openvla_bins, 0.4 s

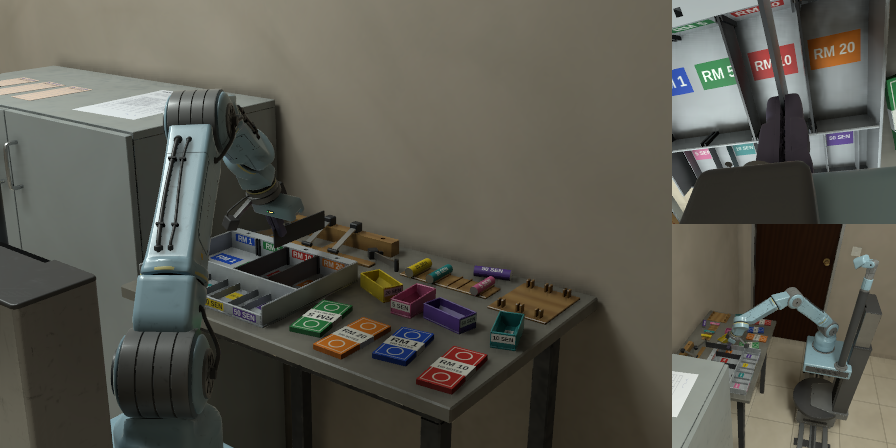R -116 11 1829, 26 76 59, 78 19 -59, 1. Base. Camera 724, -1 -95 -32

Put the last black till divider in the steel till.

56 123 154 128 128 128 0 128 128 128
